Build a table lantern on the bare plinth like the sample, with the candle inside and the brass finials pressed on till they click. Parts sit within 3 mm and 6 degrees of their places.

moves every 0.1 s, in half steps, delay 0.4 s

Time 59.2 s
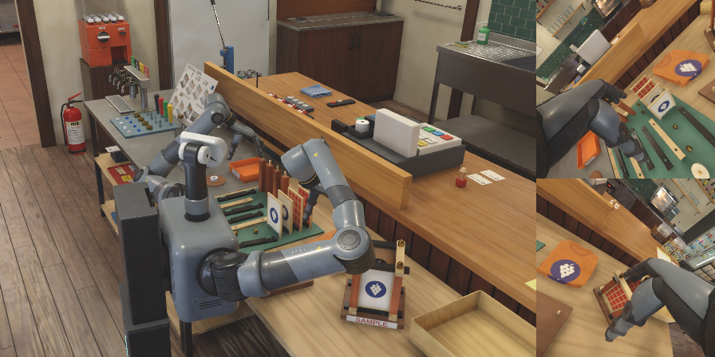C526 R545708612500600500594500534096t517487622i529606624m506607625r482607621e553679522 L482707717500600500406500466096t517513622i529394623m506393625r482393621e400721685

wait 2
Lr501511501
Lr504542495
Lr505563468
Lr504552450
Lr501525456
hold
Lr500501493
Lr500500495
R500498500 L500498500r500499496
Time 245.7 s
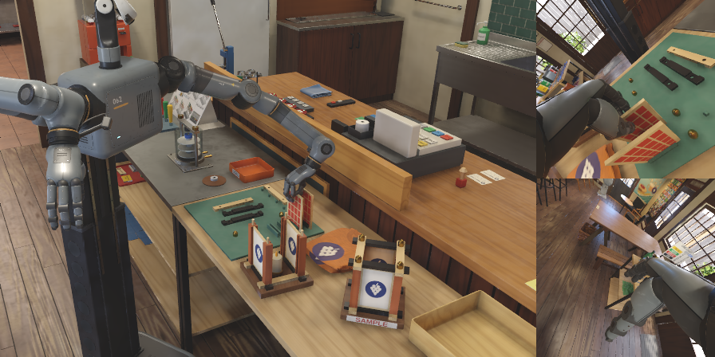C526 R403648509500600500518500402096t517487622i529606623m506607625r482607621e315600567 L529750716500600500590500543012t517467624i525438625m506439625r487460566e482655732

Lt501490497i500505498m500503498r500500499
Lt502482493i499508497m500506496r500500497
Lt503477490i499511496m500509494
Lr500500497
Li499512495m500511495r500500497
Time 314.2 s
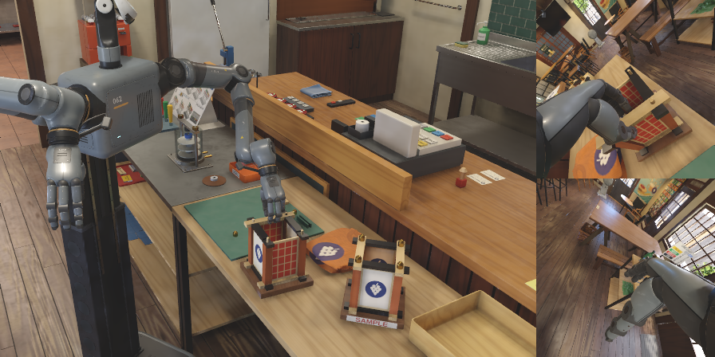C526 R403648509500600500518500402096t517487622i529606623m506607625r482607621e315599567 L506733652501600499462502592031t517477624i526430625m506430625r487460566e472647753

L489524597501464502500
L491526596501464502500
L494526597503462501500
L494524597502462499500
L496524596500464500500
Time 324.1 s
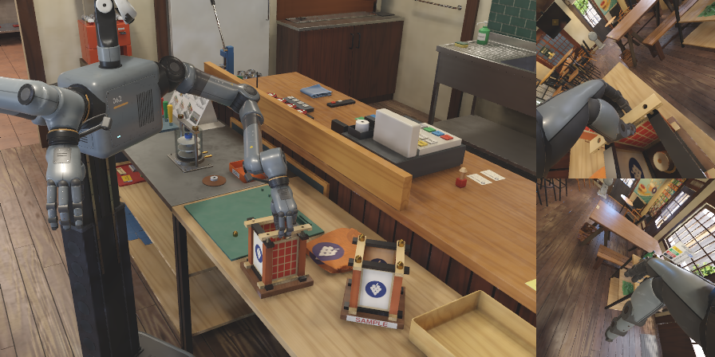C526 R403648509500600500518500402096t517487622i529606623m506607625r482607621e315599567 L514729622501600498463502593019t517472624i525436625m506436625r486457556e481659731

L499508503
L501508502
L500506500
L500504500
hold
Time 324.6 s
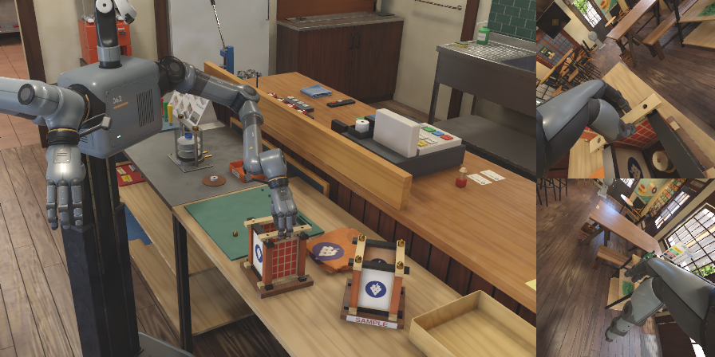C526 R403648509500600500518500402096t517487622i529606623m506607625r482607621e315599567 L514730622501600498463502593019t517472624i525436625m506436625r486457556e481660731

hold
hold
hold
L499500498
L499504498
L498508501
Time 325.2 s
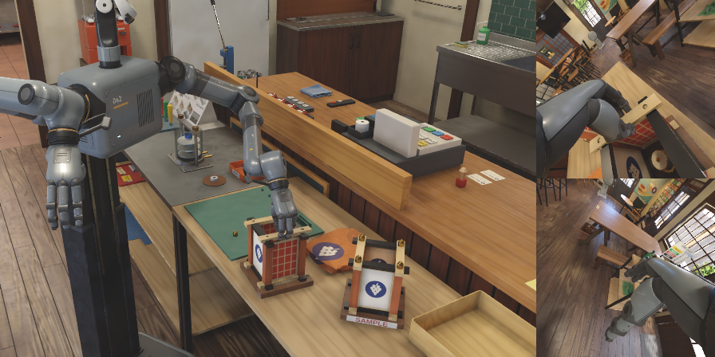C526 R403648509500600500518500402096t517487622i529606623m506607625r482607621e315599567 L514731623501600498463502593019t517472624i525436625m506436625r486457556e481661730

L498508501
L500508500
L500508500
L500508500
L500508500
L500506500
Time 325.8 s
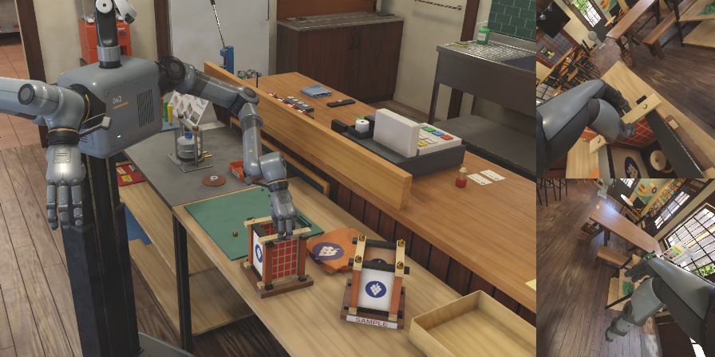C526 R403648509500600500518500402096t517487622i529606623m506607625r482607621e315599567 L514733623501600498463502593019t517472624i525436625m506436625r486457556e480661730

hold
hold
Lt501494499i500503499m500503499
Lt500501500i500501500m500501500
Li500499500m500499500
Lt500501500i500498500m500498500
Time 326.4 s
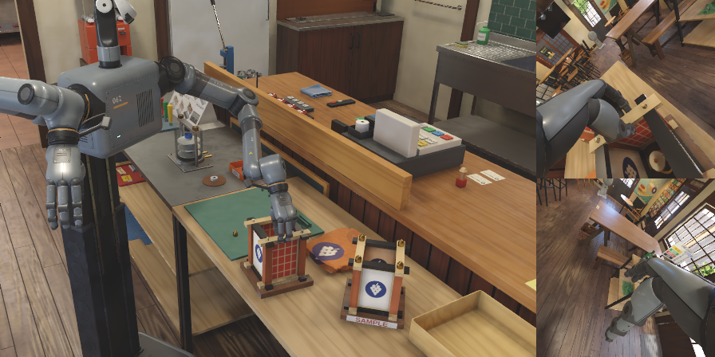C526 R402648509500600500518500402096t517487622i529606623m506607625r482607621e315599567 L514734622501600498463502593020t517472624i525436625m506436625r486457556e480662730

Lt500501500i500497500m500497500
Lt500502500i500497500m500497500
Lt500504500i500496500m500495500r500501504
Lr500502506
L500500500t500502500r500503507
Lr500501506
L500492500
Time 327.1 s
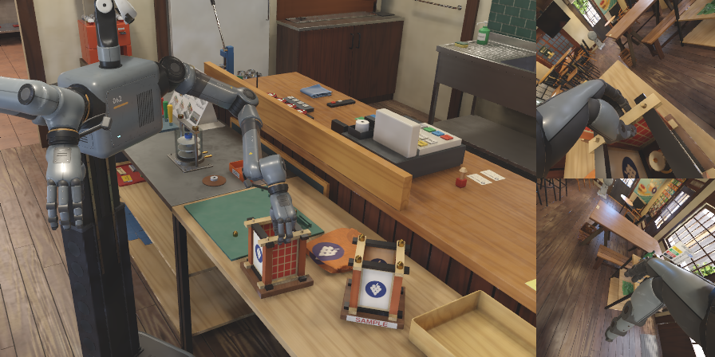C526 R403648509500600500518500402096t517487622i529606623m506607625r482607621e315599567 L514735622501600498463502593026t517475624i525432625m506433625r486457557e480663730

L500478500r500500503
L494462514
L480452537500502500500
L465460564501504502500
L455478585501504502500
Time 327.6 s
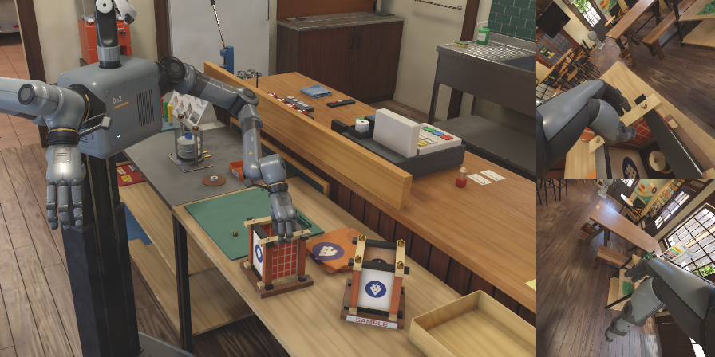C526 R403648509500600500518500402096t517487622i529606623m506607625r482607621e315599567 L514734622501600498463502593032t517477624i526430625m506429625r487459565e480662730

L450490593500504500500
L449498596501504502500
L448500594501504502500
L448500594501504502500
L448502594501506502500
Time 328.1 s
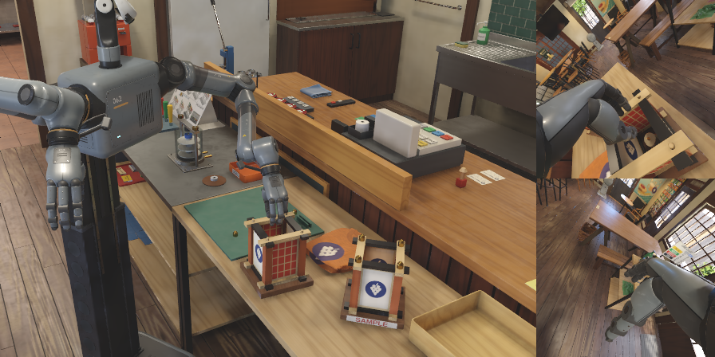C526 R403648509500600500518500402096t517487622i529606623m506607625r482607621e315599567 L507725635501600498464502593032t517478624i526430625m506429625r487460567e477654744

L449506596
L450514593501504502500
L451524591501504502500
L455540585501504502500
L456556577501504502500
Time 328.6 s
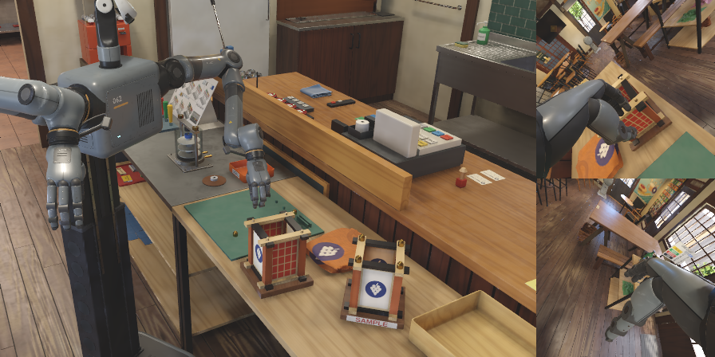C526 R403648509500600500518500402096t517487622i529606623m506607625r482607621e315599567 L494724662501600498468502595032t517478624i526430625m506429625r487460567e464637763

L460570569501504502500
L467582561501504502500
L475592548
L482600536
L489602523
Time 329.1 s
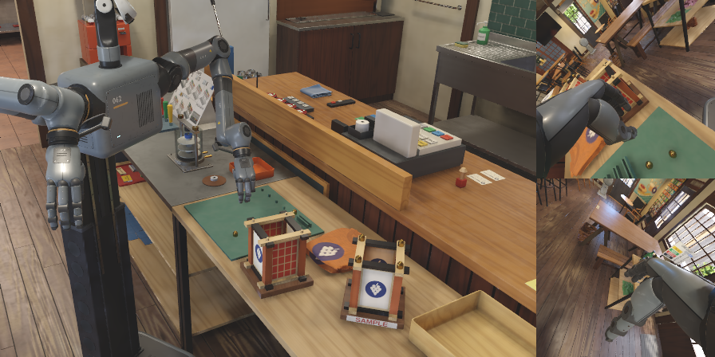C526 R403648509500600500518500402096t517487622i529606623m506607625r482607621e315599567 L480735687500600499472501596032t517478624i526430625m506429625r487460567e452626771

L493596512502502499500
L496580506
L499556503
L498534501
hold
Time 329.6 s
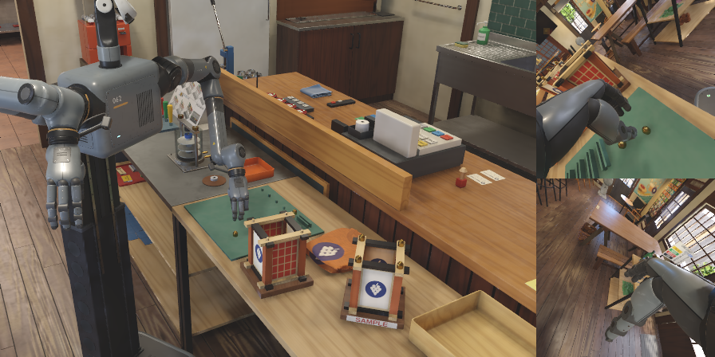C526 R403647509500600500518500402096t517487622i529606623m506607625r482607621e315599567 L475761697500600499473501596032t517478624i526430625m506429625r487460567e443646775

hold
hold
hold
hold
L500512500500498500500t500498500i500501500m500501500
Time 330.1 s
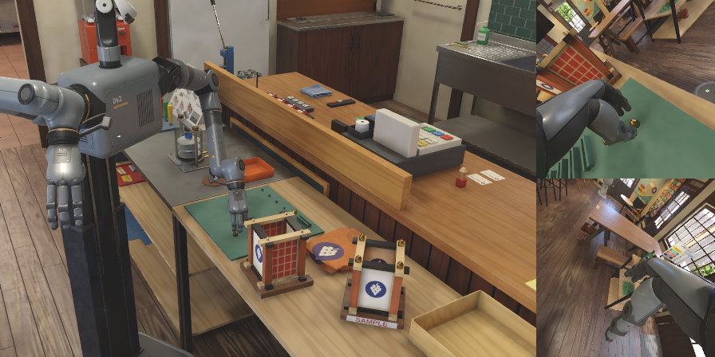C526 R403647509500600500518500402096t517487622i529606623m506607625r482607621e315599567 L474772698500600500474500597032t517478624i526430625m506429625r487460567e441657772

L499524498497498499500t500493499i500503500m500503500r500500499
L499528498497498499500t500496500i500502500r500499500
L499524498t500496499r500500499
L501514497t501494499i500503499m500503499r500500499
L502504499t500501500i500501500m500501500r500500501
L500500500r500500501
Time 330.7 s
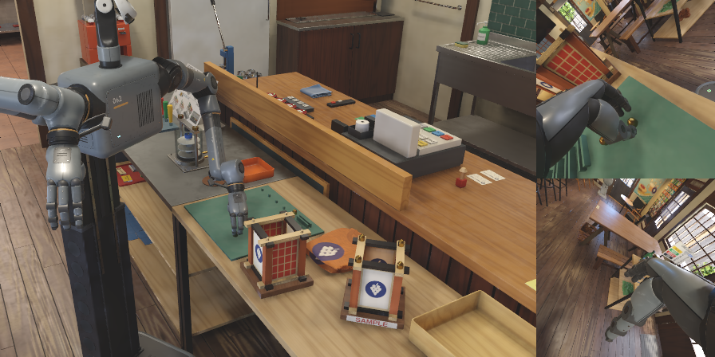C526 R403648509500600500518500402096t517487622i529606623m506607625r482607621e315599567 L474775697500600499473501596026t517474624i525431625m506431625r487460566e440660771

hold
Lt500498500i500502500m500503500
Lt500495500i500505500m500505500
Lm500505500
Lt500496500i500505500m500505500
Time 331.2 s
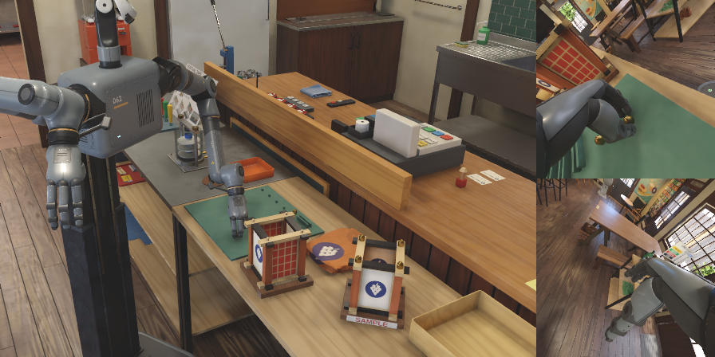C526 R403648509500600500518500402096t517487622i529606623m506607625r482607621e315599567 L474778697500600499473502596023t517473623i525433625m506433625r487460567e439663770

Lt500496500i500505500m500505500
Lt500501500i500505500m500501500
Lt500499499i500501499m500501499
Lt501494498i500502499m500502498r500500499
Lt501489497i500502499m500504498r500500497
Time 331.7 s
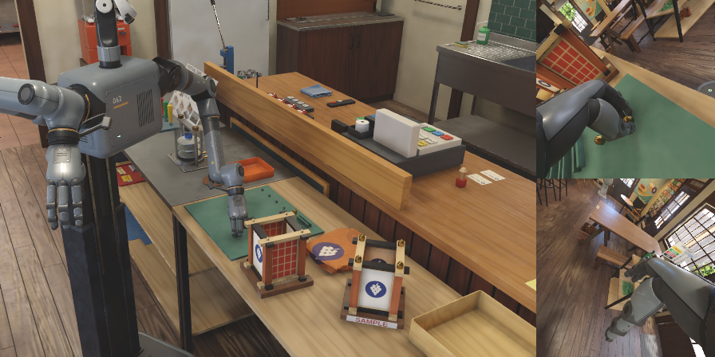C526 R403648509500600500518500402096t517487622i529606623m506607625r482607621e315599567 L474778697501600499473502596015t517469624i525438625m506438625r487460567e439663770

Lt501491498
Lt500493498r500500497
Li500504499r500500497
Lr500500497
Lr500500497
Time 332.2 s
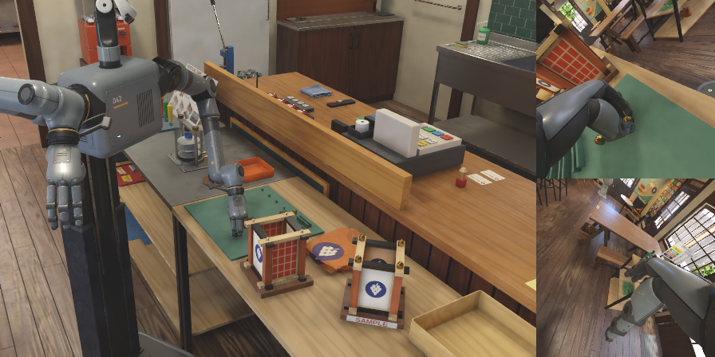C526 R403648509500600500518500402096t517487622i529606623m506607625r482607621e315599567 L474778697500600499473502596012t517467623i525439625m506440624r487460565e439663770

Lr500500497
Lt501492499
Lt501492498r500499497
L500498500i500504499m500504499
L500486500
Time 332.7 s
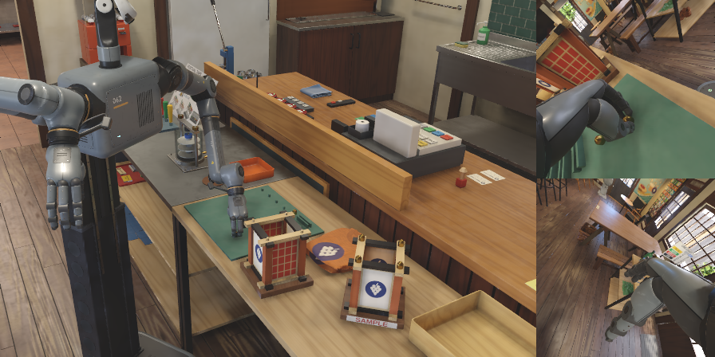C526 R403648509500600500518500402096t517487622i529606623m506607625r482607621e315599567 L474778697501600499473502596012t517468623i525439625m506439624r487460561e439663770

L500470500r500499499
L498444496i500505498m500505498
L494424487500502500500r500499499
L488414470502506499500
L480414454501508502500
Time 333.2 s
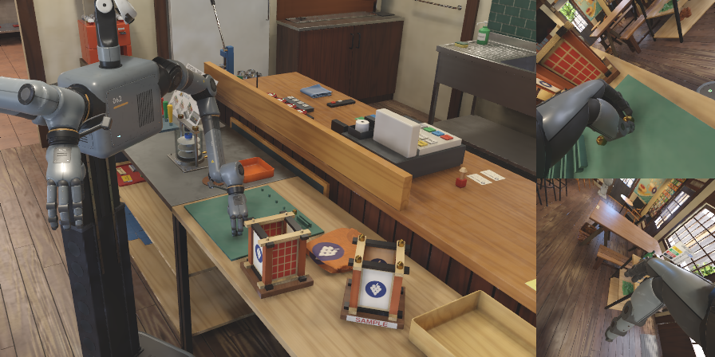C526 R403648509500600500518500402096t517487622i529606623m506607625r482607621e315599567 L474777697501600499473502596011t517467623i525439625m506439625r487459557e439662771

L475426436501510502500t501490497
L473440422500514500500
L482442413500516500500
L494442414501516502500e575476459
L511442419501518502500e574474455
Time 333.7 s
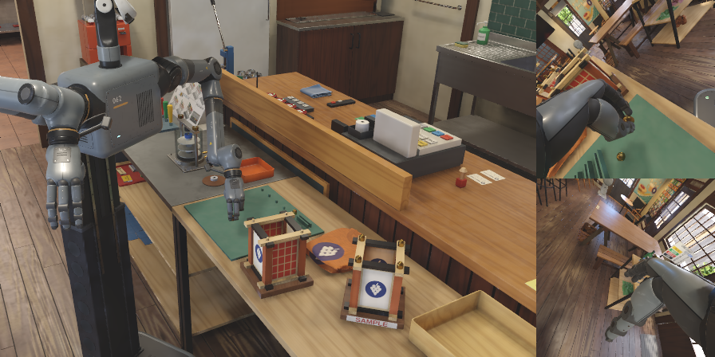C526 R402647509500600500518500402096t517487622i529606623m506607625r482607621e315599567 L471755690500600499477501597011t517468623i525440624m506440624r486457556e444647774

L528438422500518500500e565474455
L541438424498518501500e562472450
L552438430498518501500e559464449
L565440437498516501500e556458446
L573446444500514500500
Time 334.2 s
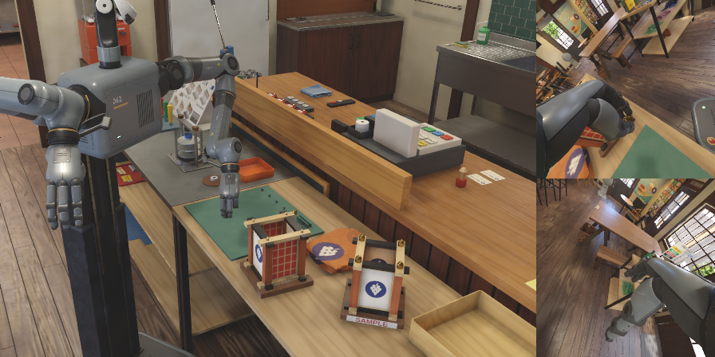C526 R403647509500600500518500402096t517487622i529606623m506607625r482607621e315600567 L469739667500600500493500600011t517467623i525440624m506440625r486457556e461640765

L573464453500514500500
L564486462498512501500
L540508476
L513522494499502498500
L501518502
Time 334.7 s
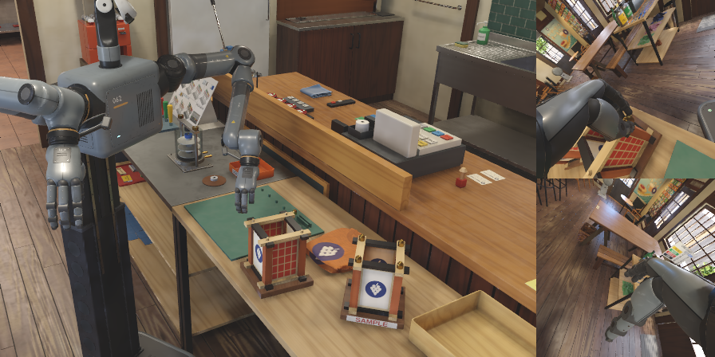C526 R403648509500600500518500402096t517487622i529606623m506607625r482607621e315599567 L485724650500600500509500600011t517467623i525440624m506440625r486457556e476630751

hold
hold
hold
hold
hold
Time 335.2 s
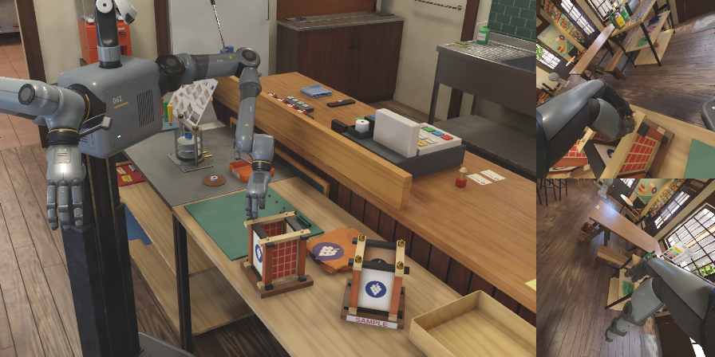C526 R403648509500600500518500402096t517487622i529606623m506607625r482607621e315599567 L492727646500600499513501599011t517467623i525440624m506440625r486457556e481630744

hold
hold
L498502501t502482494i499510497m500509496r500500501
L497506499t504470487i499516494m500515493r500500502
L499510498t504465483i499518492m500518491r500500501
L500510500i498519492
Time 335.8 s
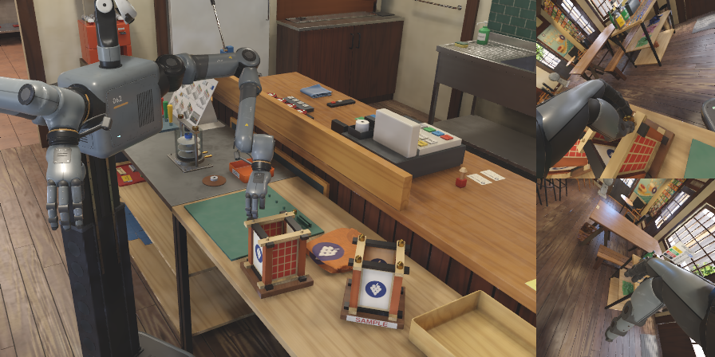C526 R403648509500600500518500402096t517487622i529606623m506607625r482607621e315599567 L492727646500600499513501599011t517467623i525440624m506440625r486457556e481630744

L500510500r500500499
L501510502t505466483
L501506502
hold
hold
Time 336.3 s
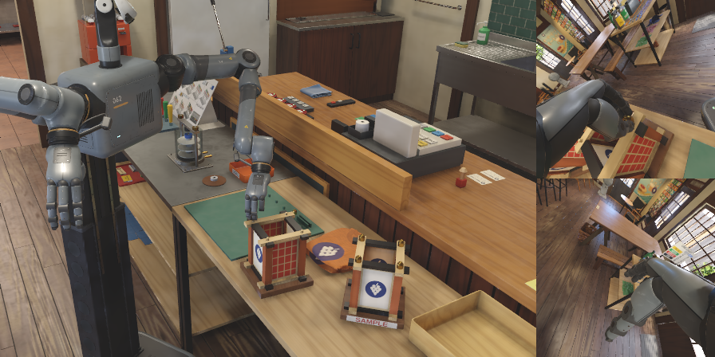C526 R403648509500600500518500402096t517487622i529606623m506607625r482607621e315599567 L491729646500600499513501599009t516466623i525441624m506440624r486457557e481632744

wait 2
L500502500
L500506500
L500510500
L500510500
L498512501
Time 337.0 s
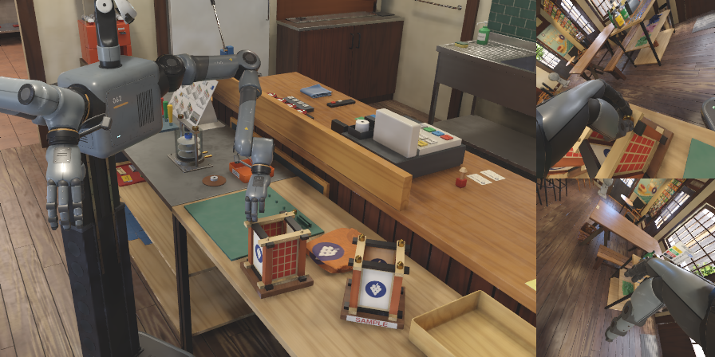C526 R403648509500600500518500402096t517487622i529606623m506607625r482607621e315599567 L491730646500600499513501599009t516465623i525440624m506440624r486457557e481632743

L498518501501500502500
L501520502
L502524504
L500528504
L504502498500500500500
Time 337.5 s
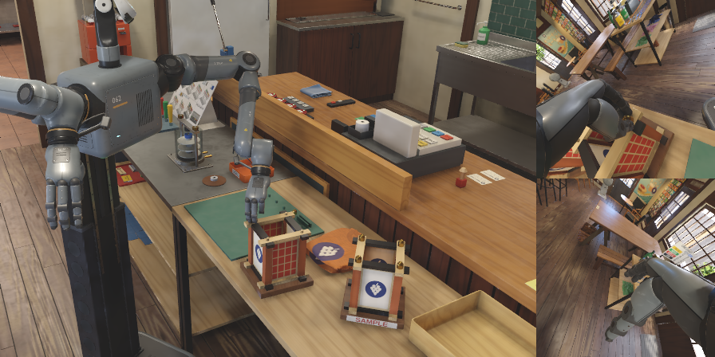C526 R402647509500600500518500402096t517487622i529606623m506607625r482607621e315599567 L491731646501600498513501599009t516465623i525440624m506440624r486457557e482633743

hold
L505504497
hold
hold
hold
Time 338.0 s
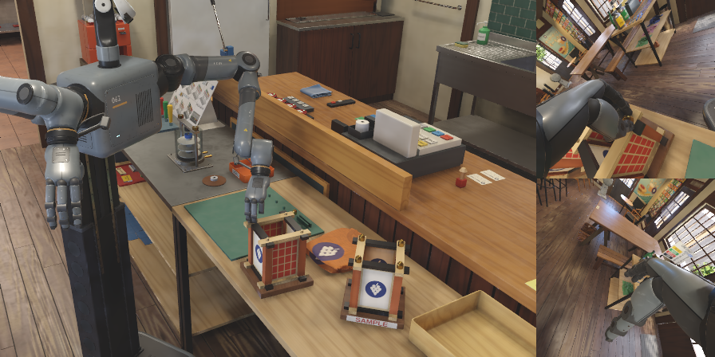C526 R402648509500600500518500402096t517487622i529606623m506607625r482607621e315599567 L491731645501600498513502599009t516466623i525441624m506440624r486457557e482634743

L502502499
L502500499
L502498499
hold
hold
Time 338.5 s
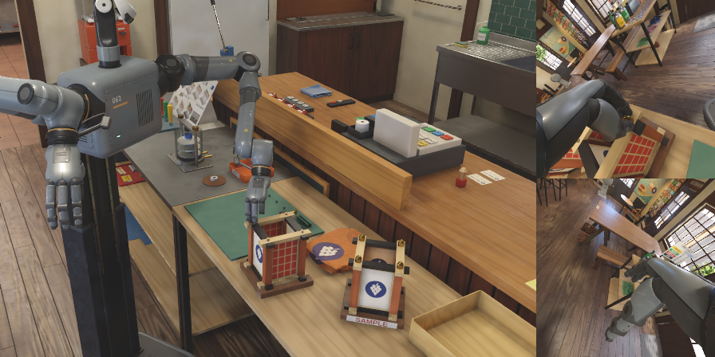C526 R402647509500600500518500402096t517487622i529606623m506607625r482607621e315599567 L492731645501600498513502599009t516466623i525441624m506441624r486457557e482634743

hold
L500500500t502481493i499509497m500509496
Lt500501500i500501500m500501500
Li500499500m500499500
Lt500501500i500498500m500498500
Lt500500499i500498500m500498500
Lt500501500i500497500m500497500
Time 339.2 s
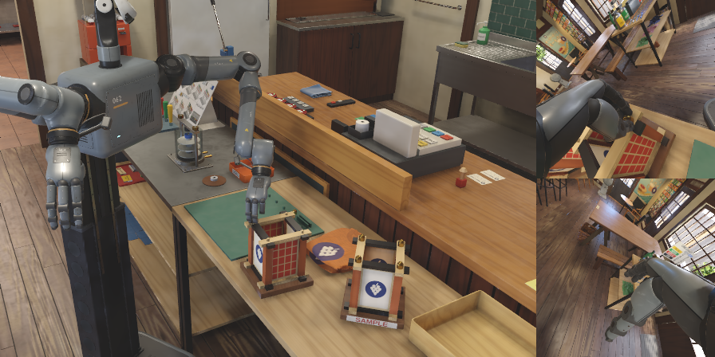C526 R402647509500600500518500402096t517487622i529606623m506607625r482607621e315599567 L492731645500600498513502599010t516466623i525440624m506440624r486457557e482634743

Lt500505500i501494500m500494500r500501504
Lt500506501m500495500r500502506
Lt500504500i500497500m500497500r500502507
Lr500501505
Lr500500504
Lt500499500
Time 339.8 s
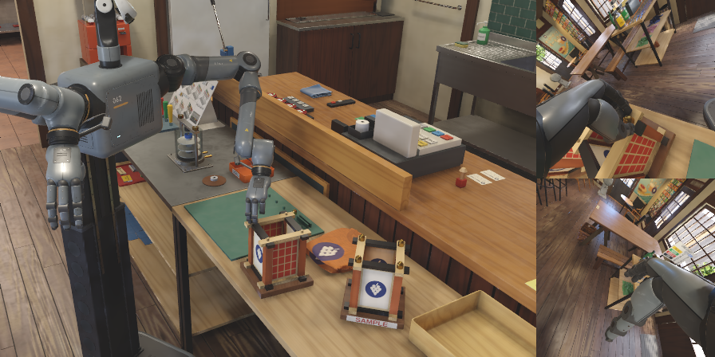C526 R403647509500600500518500402096t517487622i529606623m506607625r482607621e315599567 L492731645501600498513502599021t516471623i525435625m506434625r487458559e482633743

Lr500500502
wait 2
L500486500
L500468500
L500444509500498500500
L500434522501496502500
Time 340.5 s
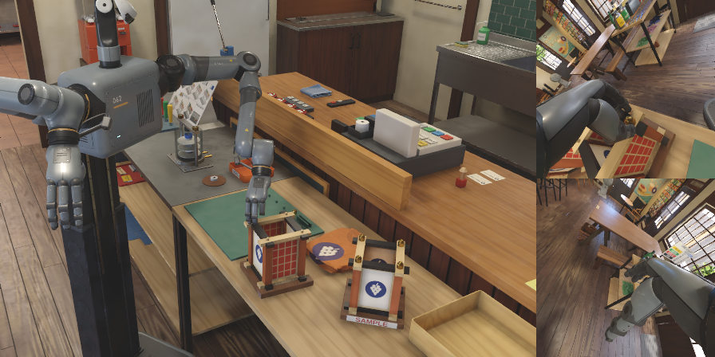C526 R403648509500600500518500402096t517487622i529606623m506607625r482607621e315599567 L492731645500600498513502599024t516473623i525433625m506433625r487460566e482634743

L500458554501490502500
L499498585500482500500
L501530598500480500500
L502550595501482502500
L503560588501482502500
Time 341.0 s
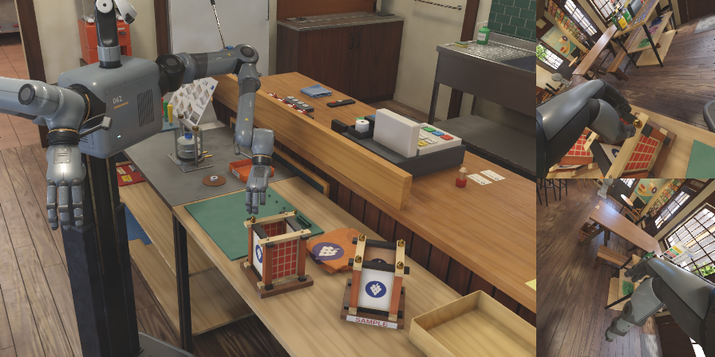C526 R403648509500600500518500402096t517487622i529606623m506607625r482607621e315599567 L492720647500600498512502599024t516473623i525433625m506433625r487460567e479627747

L503564583502484499500
L501568580502484499500
L499570580502484499500
L499572576500486500500
L500576573500486500500
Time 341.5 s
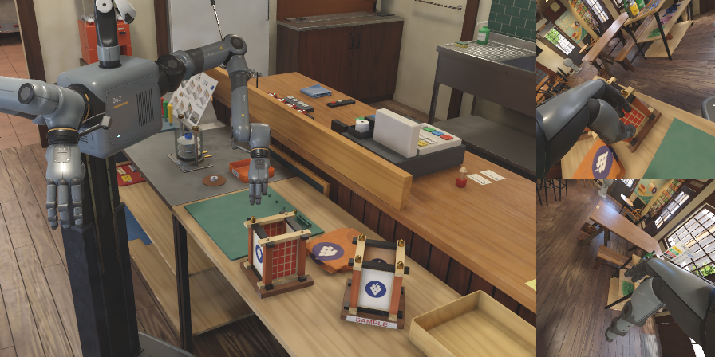C526 R403647509500600500518500402096t517487622i529606623m506607625r482607621e315599567 L493728671500600498495502600024t516473623i525433625m506433625r487460567e468622760

L501582566500488500500
L500588560502490499500
L503586543502492499500
L501580529500494500500
L501562515500496500500
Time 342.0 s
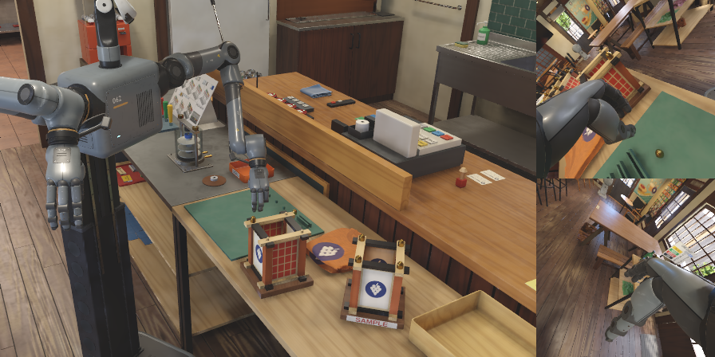C526 R402647509500600500518500402096t517487622i529606623m506607625r482607621e315599567 L493748692500600499480502598024t516473623i525433625m506433625r487460567e461631766

L501540506
L501520502
L500504500
hold
hold
